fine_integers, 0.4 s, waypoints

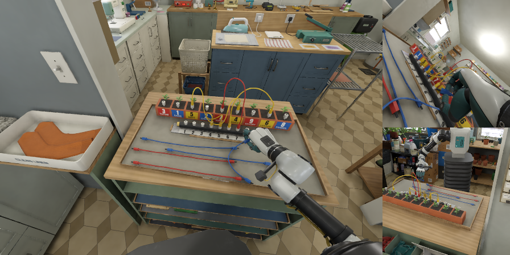R 453 -341 119, 63 -2 -78, 75 28 60, 1, tips 18 35 106, 19 57 107, 6 45 62, -10 44 55, -22 42 51. Base. Head -12 45. Camera 78 -22 644, 68 -14 -72, -21 -98 0
45321,-34075,11917,15259,20308,5189,124,1821,3456,10599,1908,5681,10733,624,4478,6217,-983,4352,5547,-2209,4203,5076,0,0,0,-2072,7852

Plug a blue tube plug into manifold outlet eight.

46421,-35775,11112,14368,20695,3826,0,1910,4395,10154,2064,4851,10279,624,4429,6254,-990,4368,5514,-2147,4123,5140,-13,26,0,-2077,7852
